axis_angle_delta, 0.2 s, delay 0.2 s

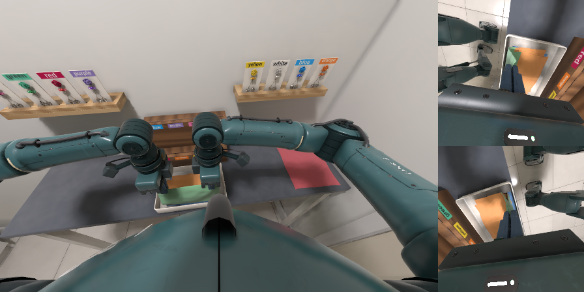R 323 23 130, -7 -1 -100, -99 -8 7, 3. L 310 168 125, -6 -1 -100, 99 9 -6, 2. Base. Head 0 48. Camera 108 0 543, 67 0 -74, 0 -100 0

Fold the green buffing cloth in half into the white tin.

right position: 0.2 0.0 0.7; rotation: -0.01 -0.84 0.54 0.9; gripper: 0.0
left position: -0.1 0.0 1.2; rotation: 0.00 -0.80 0.60 1.2; gripper: 0.0
base: 0.0 0.0 0.0
head: -0.1 -0.1
